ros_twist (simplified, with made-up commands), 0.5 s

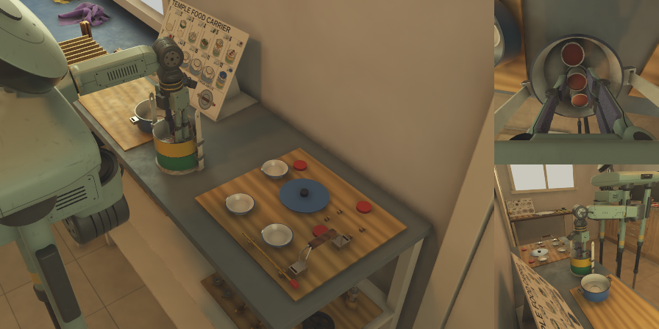R 589 318 885, 0 0 -100, 20 -98 0, 33. Base. Camera 36 -776 1742, 46 63 -63, 80 -59 0

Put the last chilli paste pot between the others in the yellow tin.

twist: {linear: {x: 0.001, y: 0.000, z: -0.003}, angular: {x: 0.00, y: 0.00, z: 0.00}}
gripper: {position: 0.048}
cmd_vel: {linear: {x: 0.000, y: 0.000}, angular: {z: 0.000}}
